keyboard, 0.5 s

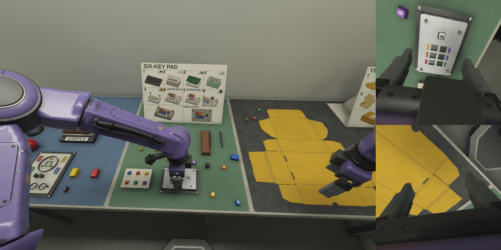R 446 484 198, 0 100 0, -66 0 -75, 94. L -33 570 257, 0 100 0, -3 0 -100, 94. Base. Camera 637, 0 75 66, 100 0 0

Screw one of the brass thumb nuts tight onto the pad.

L> a6 r2 w10 e2 x14
